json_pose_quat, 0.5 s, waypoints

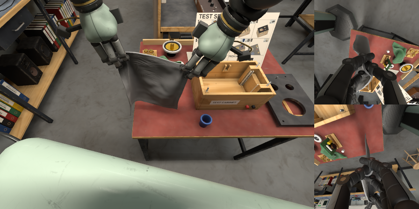R 445 -7 1107, 1 37 -93, -100 -5 -3, 0, tips 0 -2 143, 23 -7 142, 0 14 149, -23 -6 142. L 415 202 1130, 7 -16 -98, 92 39 1, 0, tips 0 3 144, 23 9 142, 0 -13 149, -23 8 142. Base. Camera 121 17 1405, 52 12 -85, 23 -97 0
{"right": {"position": [0.445, -0.007, 1.107], "rotation": [0.141, -0.713, 0.675, 0.129], "gripper": 0.000, "thumb": [0.000, -0.002, 0.143], "index": [0.023, -0.007, 0.142], "middle": [0.000, 0.014, 0.149], "ring": [-0.023, -0.006, 0.142]}, "left": {"position": [0.415, 0.202, 1.130], "rotation": [0.074, 0.549, 0.831, -0.045], "gripper": 0.000, "thumb": [0.000, 0.003, 0.144], "index": [0.023, 0.009, 0.142], "middle": [0.000, -0.013, 0.149], "ring": [-0.023, 0.008, 0.142]}, "base": [0.000, 0.000, 0.000]}

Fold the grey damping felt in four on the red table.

{"right": {"position": [0.429, -0.025, 1.116], "rotation": [0.062, -0.762, 0.641, 0.071], "thumb": [0.000, 0.013, 0.133], "middle": [0.000, -0.007, 0.141], "ring": [-0.023, -0.007, 0.142]}, "left": {"position": [0.391, 0.198, 1.110], "rotation": [0.063, 0.637, 0.767, -0.053], "thumb": [0.000, -0.014, 0.134], "index": [0.023, 0.009, 0.141], "middle": [0.000, 0.007, 0.141], "ring": [-0.023, 0.008, 0.141]}, "base": [0.000, 0.000, -0.001]}
